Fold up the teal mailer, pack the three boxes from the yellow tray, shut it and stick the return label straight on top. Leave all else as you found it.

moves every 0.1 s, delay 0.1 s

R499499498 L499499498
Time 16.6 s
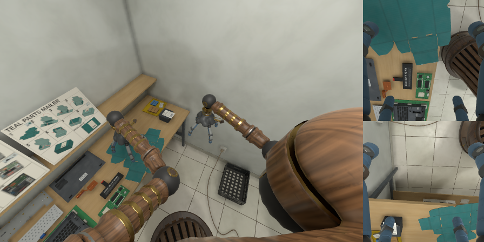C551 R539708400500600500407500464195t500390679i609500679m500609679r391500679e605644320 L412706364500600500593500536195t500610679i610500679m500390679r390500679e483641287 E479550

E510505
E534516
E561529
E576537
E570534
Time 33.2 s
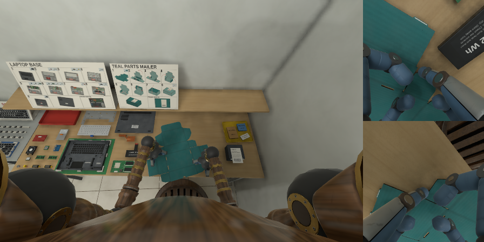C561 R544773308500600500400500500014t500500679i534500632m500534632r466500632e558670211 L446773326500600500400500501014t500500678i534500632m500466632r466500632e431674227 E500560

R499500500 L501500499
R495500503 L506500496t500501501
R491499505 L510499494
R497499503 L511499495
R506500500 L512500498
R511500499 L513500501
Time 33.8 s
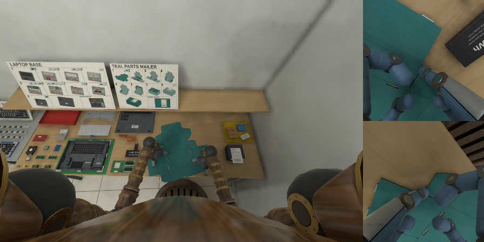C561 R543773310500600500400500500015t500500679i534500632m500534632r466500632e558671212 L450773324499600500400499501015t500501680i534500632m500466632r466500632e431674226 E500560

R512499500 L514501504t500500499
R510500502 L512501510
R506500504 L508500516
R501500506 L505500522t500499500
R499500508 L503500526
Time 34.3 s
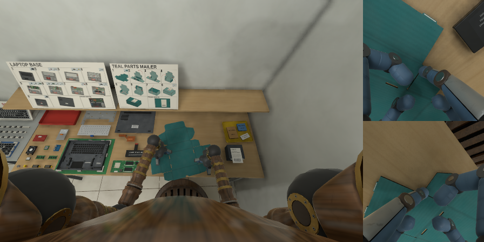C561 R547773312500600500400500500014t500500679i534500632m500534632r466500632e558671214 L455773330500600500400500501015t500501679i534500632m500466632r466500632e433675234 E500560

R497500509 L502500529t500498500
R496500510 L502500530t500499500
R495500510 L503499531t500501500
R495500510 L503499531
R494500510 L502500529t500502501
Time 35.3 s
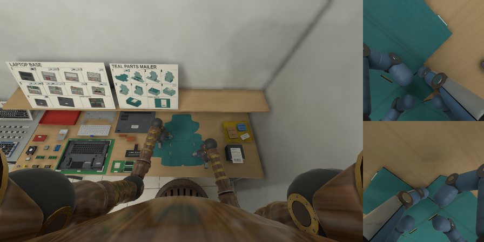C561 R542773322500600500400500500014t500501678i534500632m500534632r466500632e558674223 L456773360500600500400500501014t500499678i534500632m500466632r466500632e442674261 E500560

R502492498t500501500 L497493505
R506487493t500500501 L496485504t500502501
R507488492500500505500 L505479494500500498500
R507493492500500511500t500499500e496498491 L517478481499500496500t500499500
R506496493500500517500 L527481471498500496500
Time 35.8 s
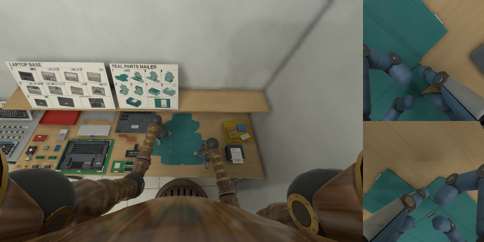C561 R544769320494600500400494500014t500500679i534500632m500534632r466500632e557673219 L458766360502600500400502501016t500501679i534500632m500466632r466500632e441674257 E500560

R506497494500500521500 L533485465497500495500t500499499
R505498495500500522500 L533494463496500496500
R504499496500500520500 L531502464495500497500
R502499498500500513500 L529507464494500497500
L528509465494500497500
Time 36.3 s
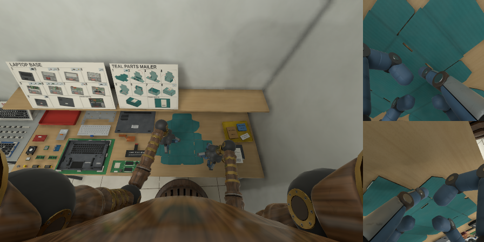C561 R545767318458591500409458500015t500500678i534500632m500534632r466500632e556673220 L476763339509599493400509500015t500500679i534500632m500466632r466500632e439675247 E500560

L522511469495500498500
L517510475495500499500
L509505485
L503501495
hold
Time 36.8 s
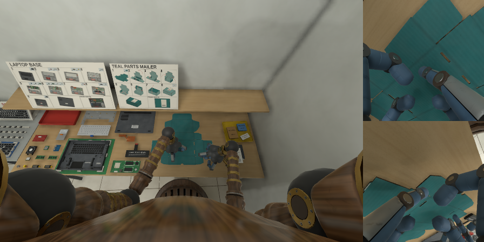C561 R545767318458591500409458500015t500500678i534500632m500534632r466500632e557673220 L484767329510599486400510499015t500500679i534500632m500466632r466500632e438675244 E500560

hold
hold
hold
R500507498 L500509498500499500500
R501515498 L500518496
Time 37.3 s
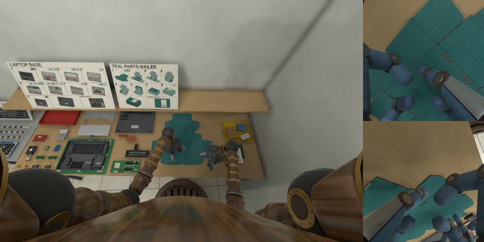C561 R545769318458591500409458500015t500500678i534500632m500534632r466500632e557673221 L485768329510599486401510499015t500500679i534500632m500466632r466500632e438675245 E500560

R501516499 L500517497
R500512499 L500511499
R496507498 L499507499
R493502499 L500507499
R493500499t500499501
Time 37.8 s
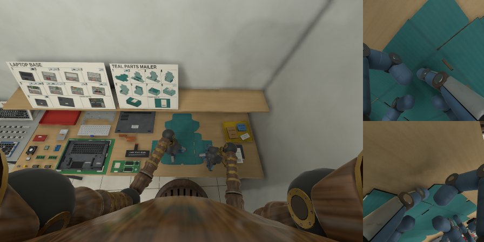C561 R544774318458591500409458500013t500501678i534500632m500534632r466500632e557674223 L484773329510599486401510498010t500495676i534500632m500466632r466500632e439676246 E500560

R493499500
R494496499500499501500t500499501 Lt500506504
R495494499500499503500 Lt500507504
R497493499500500508500 Lt500508505
R499492499500500513500t500504498 Lt500510506
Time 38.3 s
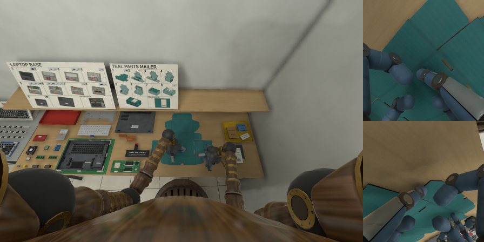C561 R543772318453588500412453500020t500495681i534500632m500534632r466500632e557673223 L484773329510599486401510498010t500495676i534500632m500466632r466500632e439675246 E500560

R499491499500500516500 Lt500511506
R497489499500500516500t500507497 Lt500510505
R493487500500500511500t500508496 Lt500514507
R489487500t500507496 L500507498t500512506
R485487500t500507496 Lt500513506
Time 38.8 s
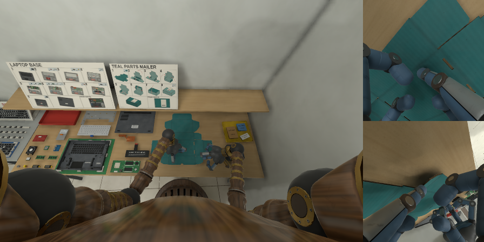C561 R541765318437577500423437500016t500499680i534500632m500534632r466500632e556674225 L484773329510599487401510498011t500497677i534500632m500466632r466500632e438676246 E500560

R485490500t500504497 Lt500512506
R495496500t500502498 Lt500513506
R507502500500500500500t500499500 Lt500514507
R515516500500500495500t500499501
R517527500500500489500t500497502 Lt500516508
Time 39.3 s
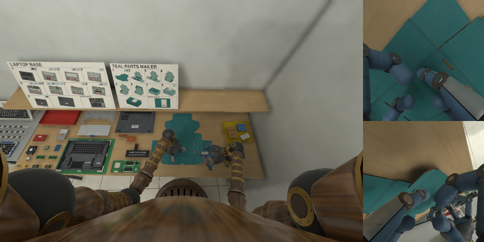C561 R543766318439579500421439500011t500503676i534500632m500534632r466500632e557674225 L485773329511599486401510499011t500496676i534500632m500466632r466500632e439676246 E500560

R509523500500500489500t500497502 Lt500517508
R499513499501500493500
R495506499501500498500 Lt500517508
R494502499500500503500 Lt500515508
R495499500500500509500
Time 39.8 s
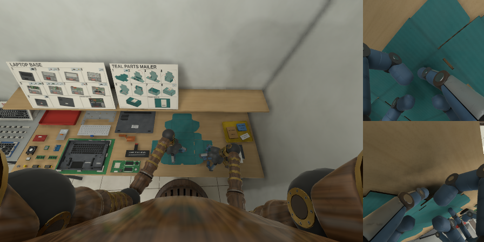C561 R543773318445584500416445500014t500500678i534500632m500534632r466500632e558674226 L485773329511599487401511499012t500498677i534500632m500466632r466500632e439676246 E500560

R496496499500500512500 Lt500516508
R494491500500500508500 Lt500519508
R490487500500500503500 Lt500518508
R485486499 Lt500519509
R482486499 Lt500517508
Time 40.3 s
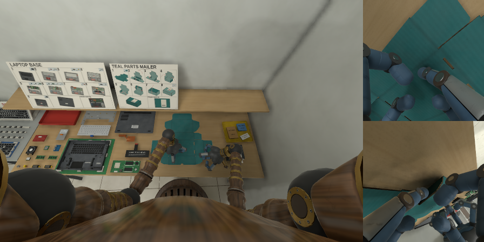C561 R537767318436577500423436500015t500500679i534500632m500534632r466500632e557674226 L485773329511599487401511499013t500498678i534500632m500466632r466500632e439675246 E500560

R480488500 Lt500518509
R478491500 Lt500519509
R477494500
R476497499 Lt500520509
R476502499 Lt500521509
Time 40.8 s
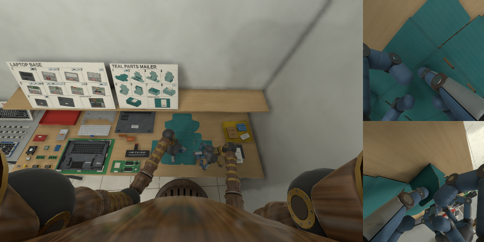C561 R525764318436577500423436500015t500499679i534500632m500534632r466500632e556673222 L485773329511599487401511499012t500498678i534500632m500466632r466500632e439676246 E500560

R476506500t500501500
R478511500 Lt500522509
R482514499
R487514499 Lt500522509
R492513500
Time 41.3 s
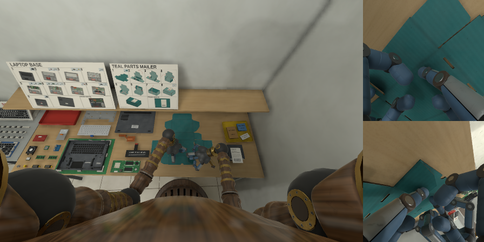C561 R516771318436577499423436500014t500501679i534500632m500534632r466500632e556674224 L485773329511599487401511499014t500499678i534500632m500466632r466500632e439676246 E500560

R496508500
Rt500499500 Lt500520509
hold
R501498499t500497501 Lt500521510
R508487499t500497502 Lt500522510
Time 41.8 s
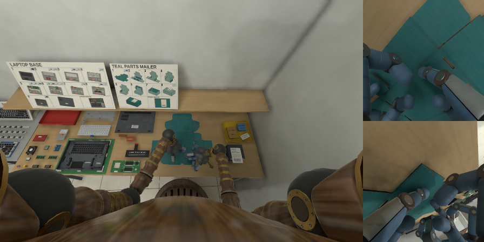C561 R515772318436577500423436500013t500501678i534500632m500534632r466500632e556674224 L485773329511599487401511499014t500499677i534500632m500466632r466500632e439676246 E500560

R518476500e496498492 L498506498t500521510
R530478500 L498500498t500520509
R537487501 L497492499t500519509
R534495506500499498500t500501499 L497493502501500500500
R528499512500500496500 L499497507503500500500t500510503
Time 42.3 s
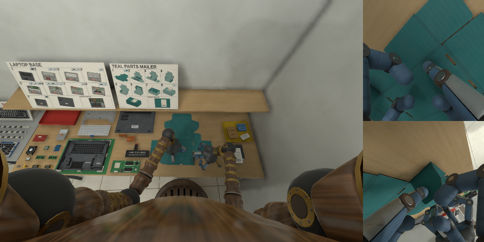C561 R531763319437578500422437499015t500499679i534500632m500534632r466500632e556674223 L484770329511599487401511499031t500517686i534500632m500466632r466500632e438675245 E500560

R524501517499500494500 L500498513505500500500t500504501
R523502523500500492500 L500498520507500500500t500501500
R520503534500500491500 L499499525508500500500t500491497
R516504547500500491500 L500499528509500500500t500486495
R511505560500500492500 L500499529510499500500t500485494
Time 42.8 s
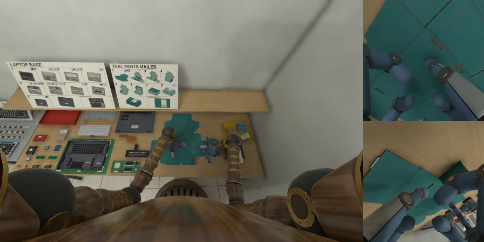C561 R543765336448585500415448500015t500500679i534500632m500534632r466500632e559675239 L484770342511599500401511500027t500512684i534500632m500466632r466500632e440675248 E500560

R506505566500500492500 L500499528510499500500t500488494
R503503563500500492500 L499499525509500500500
R500502552501500493500 L499499521508500500500
R499501529501500496500 L500499510505500500500
R499499507 L500499501
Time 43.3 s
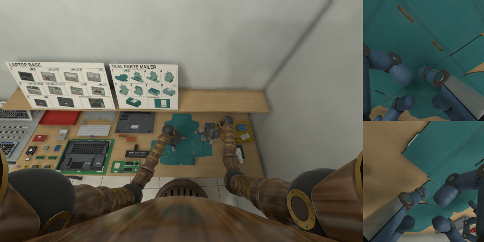C561 R545768365457590499410457500015t500500679i534500632m500534632r466500632e561673266 L485769354510599514401510501015t500500678i534500632m500466632r466500632e441675249 E500560

hold
hold
hold
hold
L499500501
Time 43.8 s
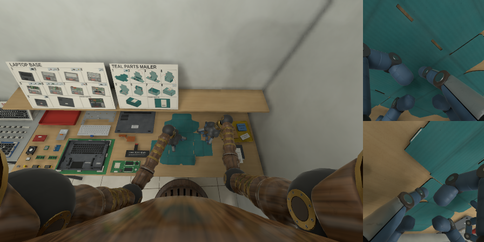C561 R545768365458591500409458500015t500500679i534500632m500534632r466500632e561673267 L484769354510598514401510501015t500500678i534500632m500466632r466500632e440675250 E500560

R499501500 L499500501
hold
hold
hold
R499506498 L497505499500501500500
R498513497500501500500 L494509499
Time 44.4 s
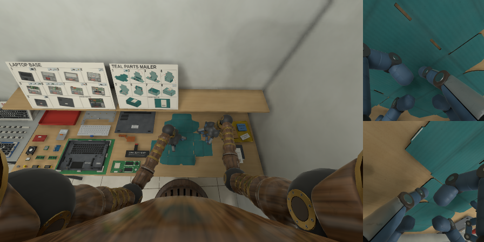C561 R545769366458591500409458500015t500500679i534500632m500534632r466500632e561673267 L484770354510598514401510501015t500500678i534500632m500466632r466500632e441675250 E500560

R497514497 L496510499500501500500
R496511498 L498509499
R494506498 L500507499t500500501
R492502499 L501508498t500501501
R492500499 Lt500504503
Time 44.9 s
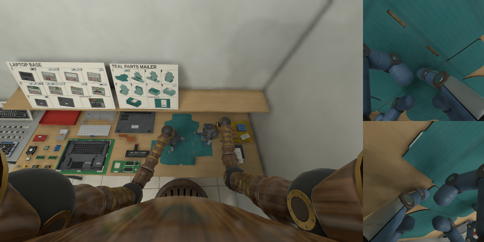C561 R543774365458591500409458501013t500502678i534500632m500534632r466500632e561673269 L483773355510598514401510503009t500495676i534500632m500466632r466500632e441675251 E500560

R492500499t500498502 Lt500506503
R492498499500500501500t500499501 Lt500508504
R493495499500500503500 L501507498t500508504
R496494499500500508500 Lt500509505
R498493499500500513500
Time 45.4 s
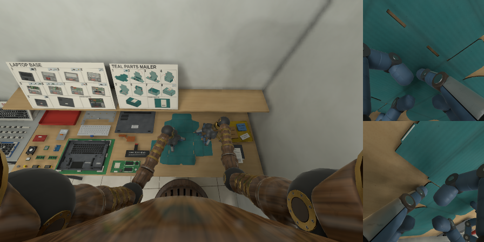C561 R541772365453588500412453501021t500494682i534500632m500534632r466500632e561673268 L483773355511598514401510503009t500495675i534500632m500466632r466500632e441675251 E500560

R499491499500500516500t500506497
R497489499500500517500t500509495 Lt500511506
R493487499500500511500t500510494 Lt500512507
R488487498t500512493 Lt500512507
R483488498500499502500t500510494 Lt500513507
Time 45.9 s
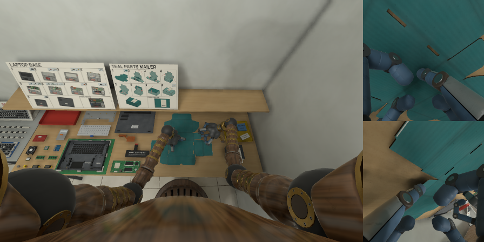C561 R540766365437578501422437501018t500496680i534500632m500534632r466500632e562672270 L482773355510598514401510503011t500496676i534500632m500466632r466500632e440675251 E500560

R484491498t500507496
R495496498 Lt500512506
R508502499500500500500t500499501 Lt500515507
R516516499500500494500t500498502 Lt500516508
R518527500500500489500t500495503 Lt500518509
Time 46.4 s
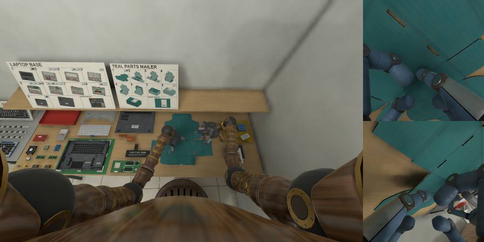C561 R540764365437578501422437501009t500506675i534500632m500534632r466500632e563672270 L483773355511598514401511503010t500495676i534500632m500466632r466500632e441675251 E500560

R509523500500500489500t500495503 Lt500518509
R499513499500500492500 Lt500519509
R494506499500500498500 Lt500518508
R494502499501500504500t500499501 Lt500519509
R495499500501500509500 Lt500520509
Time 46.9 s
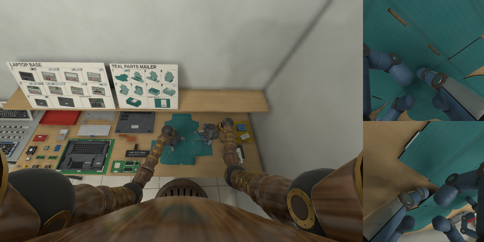C561 R542774365446584500416446500014t500500678i534500632m500534632r466500632e563672272 L483773355511598514401511503011t500497677i534500632m500466632r466500632e441675252 E500560

R496495500500500512500
R494490500500500508500 Lt500521509
R490487500
R485486499 Lt500519509
R481486499 Lt500517509
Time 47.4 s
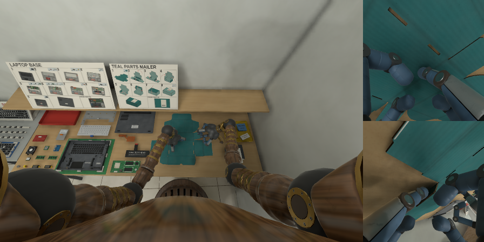C561 R537768365436577500423436500015t500499679i534500632m500534632r466500632e562672271 L483773355511598514401511503013t500499677i534500632m500466632r466500632e441675251 E500560

R479489500 Lt500518509
R478492500500500501500t500501499 Lt500520510
R477494500 Lt500522510
R476496500 Lt500523510
R476501500
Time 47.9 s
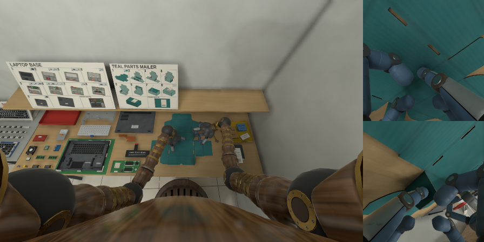C561 R526764365436577500423436500015t500499679i534500632m500534632r466500632e560673268 L483773355511598514401511503012t500498678i534500632m500466632r466500632e441675252 E500560

R476506500t500502499 Lt500524510
R478511500
R482514500
R487514499
R492512499t500499501 Lt500524510
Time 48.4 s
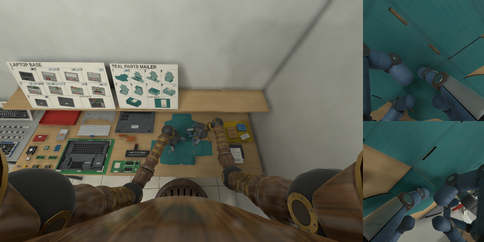C561 R515770366436577500423436500013t500501678i534500632m500534632r466500632e558672271 L483773355511598514401511503013t500498678i534500632m500466632r466500632e441675252 E500560

R496508499
hold
Rt500497502 Lt500523510
R501498500
R508487500t500496502 Lt500522510
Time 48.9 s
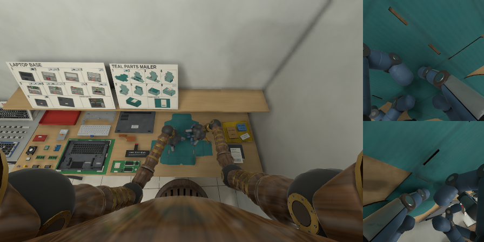C561 R514772366436577501423436500013t500502678i534500632m500534632r466500632e558672272 L483773355511598514401511503013t500499677i534500632m500466632r466500632e441675252 E500560

R518476499 L497508498
R530479499t500497501 L498500498
R537487498t500499500 L499493498t500523510
R534494491499500498500t500501500 L504494496500500498500
R527499484499500496500t500502499 L512498494499500494500t500513504
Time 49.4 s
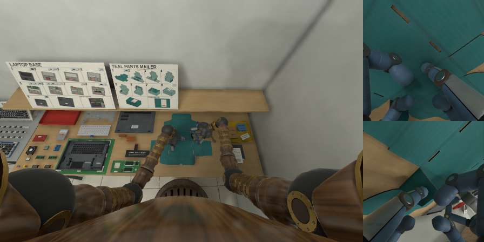C561 R528764364436577501423436500016t500498679i534500632m500534632r466500632e561673266 L484770355511598514401511503029t500515685i534500632m500466632r466500632e440675250 E500560

R524501480500500494500 L523500489497501490500t500506502
R525502478500500491500 L533502485496501486500t500499500
R529503477500500489500 L542504483495501482500t500494498
R534504475500500488500 L547505482495502479500t500494498
R539505474499500486500 L549504483495502478500t500494498
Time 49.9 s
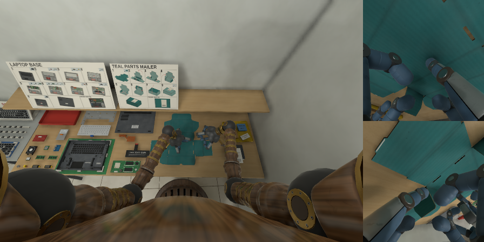C561 R546765352451587501413451501014t500500679i534500632m500534632r466500632e561675252 L504770348538592507407538503029t500515685i534500632m500466632r466500632e441675250 E500560

R541505473499500484500 L548502483495501479500t500494498
R537505476499499485500 L543501485496501481500t500494498
R530504481500499488500 L536500487497501483500t500490496
R517502489500500493500 L521499492498500489500t500491496
Lt500495497
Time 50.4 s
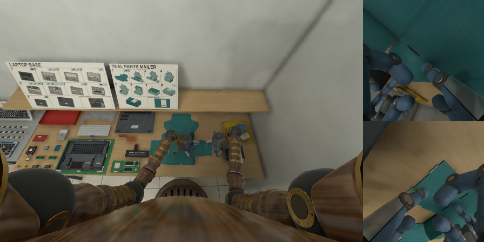C561 R564768341471596501404471501014t500500679i534500632m500534632r466500632e559675242 L525770341563577500423563501017t500503681i534500632m500466632r466500632e442675253 E500560

Lt500497498
hold
R499499499500500499500
hold
L500499498
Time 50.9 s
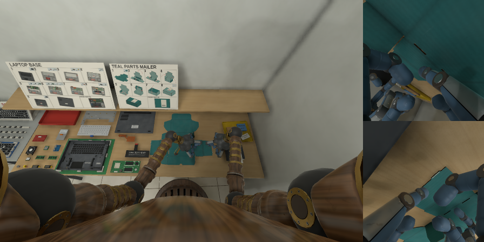C561 R564768341473596501404473501014t500500679i534500632m500534632r466500632e559675242 L525770341564577500423564500014t500500679i534500632m500466632r466500632e442675253 E500560

L500499497500501500500
hold
L500499499
hold
hold
R498502503 L499505503
